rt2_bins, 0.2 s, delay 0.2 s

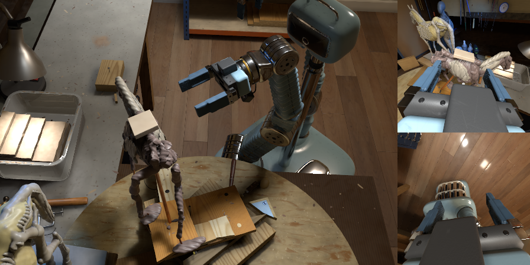R 424 -203 917, 0 0 -100, 0 -100 0, 94. L -11 498 1252, 29 93 -21, 92 -34 -21, 94. Camera -478 920 1933, 44 -42 -79, -67 -74 2

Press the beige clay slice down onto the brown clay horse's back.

0 128 128 128 128 128 128 0 128 128 128 128 128 128 0
